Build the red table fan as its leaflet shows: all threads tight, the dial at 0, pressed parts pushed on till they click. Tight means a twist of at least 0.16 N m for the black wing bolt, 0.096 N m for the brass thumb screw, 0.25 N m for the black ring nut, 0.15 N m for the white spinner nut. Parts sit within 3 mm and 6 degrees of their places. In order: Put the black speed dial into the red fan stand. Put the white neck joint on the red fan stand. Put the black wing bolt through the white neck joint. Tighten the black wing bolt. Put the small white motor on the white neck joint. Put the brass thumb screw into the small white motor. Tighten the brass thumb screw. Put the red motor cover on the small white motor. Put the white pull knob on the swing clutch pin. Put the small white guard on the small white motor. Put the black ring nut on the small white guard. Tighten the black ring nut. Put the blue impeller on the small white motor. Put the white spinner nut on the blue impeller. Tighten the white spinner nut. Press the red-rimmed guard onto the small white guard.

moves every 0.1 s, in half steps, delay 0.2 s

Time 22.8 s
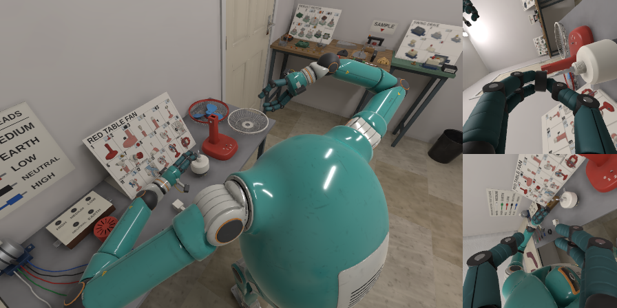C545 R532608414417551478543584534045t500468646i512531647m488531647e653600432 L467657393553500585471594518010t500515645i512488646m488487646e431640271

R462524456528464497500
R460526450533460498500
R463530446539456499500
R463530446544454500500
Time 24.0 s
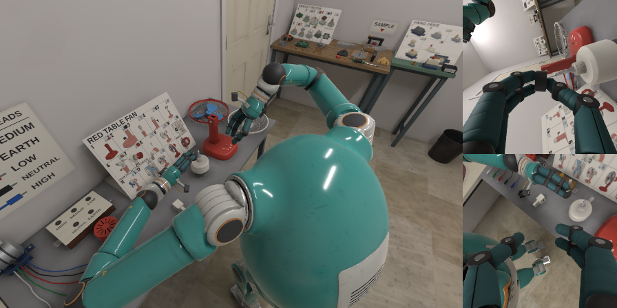C545 R502627389452584475472512595045t500468646i512531647m488531647e581603453 L467657393553500585471594518010t500515645i512487646m488487646e431640271

R430528499551458492500
R434530501548460492500
R438530503546464491500
R444528504540470490500
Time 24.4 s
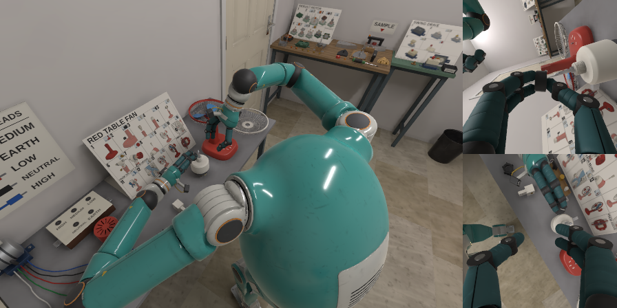C545 R486634390464593496442481579045t500468646i512531647m488531647e559596444 L467657393553500585471594518010t500515645i512488646m488487646e431640271

R454524504531476492500
R466520505525482494500
R478512504518488497500
R488506501509494498500
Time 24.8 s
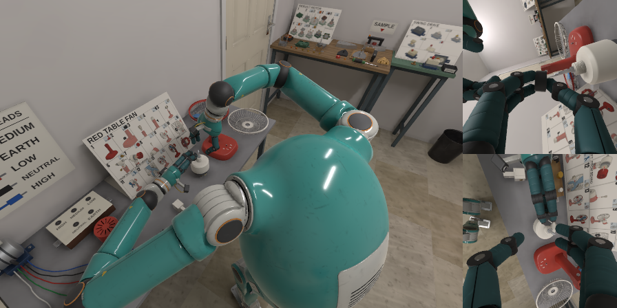C545 R476639391470594514426468560045t500468646i512531647m488531647e547592436 L467657393553500585471594518010t500515645i512488646m488487646e431640271

hold
hold
R500500500
hold
R494508502500498500500
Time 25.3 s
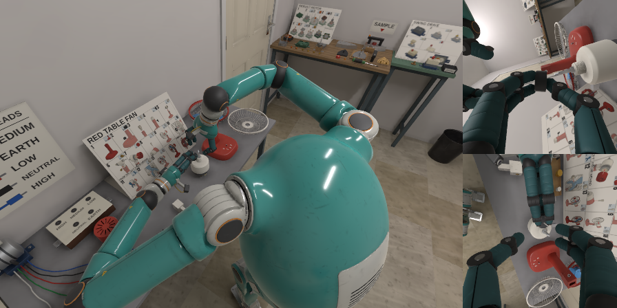C545 R475640392470594517425466556045t500468646i512531647m488531647e546591435 L467657393553500585471594518010t500515645i512487646m488487646e431640271

R485528506503494500500
R480542510503494500500
R482542509500494500500
R484536509500496500500
